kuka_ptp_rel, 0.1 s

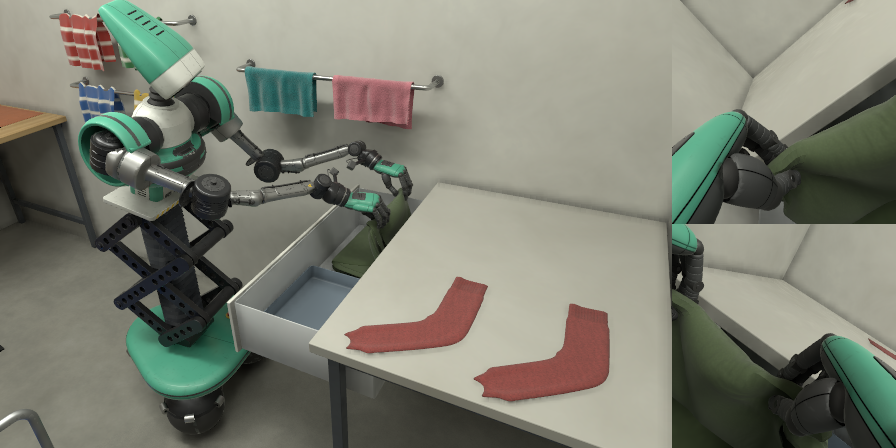R joints 80 -2 -86 55 14 -40 80, 695 158 195, 35 27 -90, 90 16 40, 4, tips 17 40 123, 21 60 127, 5 58 126, -13 53 121, -27 51 109. L joints 41 15 7 78 27 -52 -19, 715 329 199, 38 -3 -92, -92 9 -38, 2, tips 19 -41 123, 20 -60 127, 4 -56 125, -13 -50 122, -27 -51 110. Torso joints 182. Base. Camera 1115 -1149 976, -35 79 -50, 92 38 -4

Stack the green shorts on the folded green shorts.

R: PTP_REL {A1 -0.50, A2 0.13, A3 0.11, A4 0.36, A5 0.87, A6 -0.38, A7 -0.34}
R: GRIP(0.0)
L: PTP_REL {A1 -0.51, A2 0.09, A3 -0.03, A4 0.36, A5 -0.48, A6 -1.31, A7 0.72}
L: GRIP(0.0)
